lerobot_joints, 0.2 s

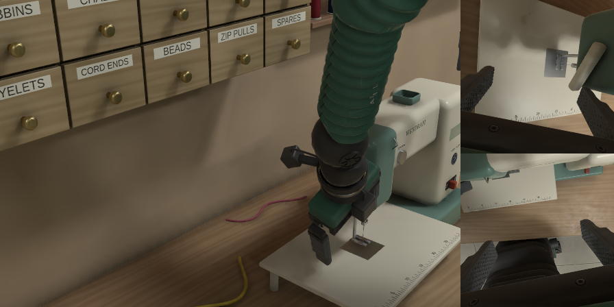R joints -6 -6 5 120 1 66 11, 356 -137 1180, 0 0 -100, 0 -100 0, 110. L joints 33 48 35 122 41 11 -58, 462 75 925, 18 -52 -84, -20 -85 48, 110. Torso joints 723. Camera 95 844 1446, 56 -72 -42, -79 -61 -2
{"right_j1.pos": -5.7, "right_j2.pos": -6.2, "right_j3.pos": 5.4, "right_j4.pos": 120.1, "right_j5.pos": 0.6, "right_j6.pos": 66.0, "right_j7.pos": 10.8, "right_grip.pos": 100, "left_j1.pos": 32.7, "left_j2.pos": 48.5, "left_j3.pos": 34.8, "left_j4.pos": 122.3, "left_j5.pos": 41.1, "left_j6.pos": 11.4, "left_j7.pos": -58.4, "left_grip.pos": 100, "t1.pos": 722.9}

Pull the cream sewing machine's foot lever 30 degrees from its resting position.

{"right_j1.pos": -5.7, "right_j2.pos": -6.4, "right_j3.pos": 5.4, "right_j4.pos": 120.3, "right_j5.pos": 0.6, "right_j6.pos": 66.0, "right_j7.pos": 10.8, "right_grip.pos": 100, "left_j1.pos": 36.0, "left_j2.pos": 42.6, "left_j3.pos": 35.4, "left_j4.pos": 125.7, "left_j5.pos": 40.8, "left_j6.pos": 14.9, "left_j7.pos": -57.8, "left_grip.pos": 100, "t1.pos": 723.0}
